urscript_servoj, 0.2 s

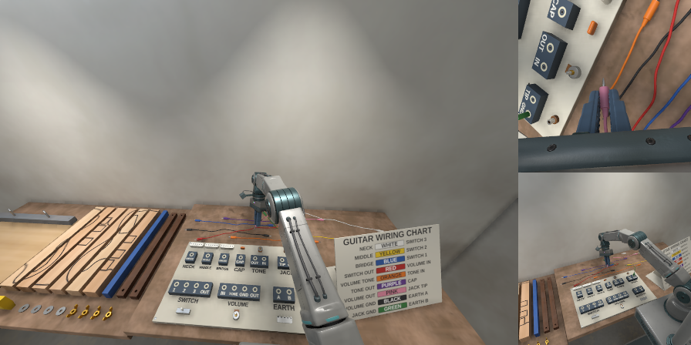R joints -17 65 -2 52 11 90 73, 619 198 93, -47 3 -88, 77 51 -39, 11. Torso joints 586. Base. Camera 13 155 770, 85 5 -53, 6 -100 0
servoj([-0.2920, 1.1323, -0.0319, 0.9052, 0.1886, 1.5699, 1.2655])
rq_move(230)
set_torso([0.586])
set_base([0.000, 0.000, 0.0000])

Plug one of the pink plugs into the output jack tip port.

servoj([-0.3698, 1.0553, -0.1018, 1.0456, 0.1437, 1.5143, 1.4045])
rq_move(254)
set_base([0.000, 0.000, -0.0005])
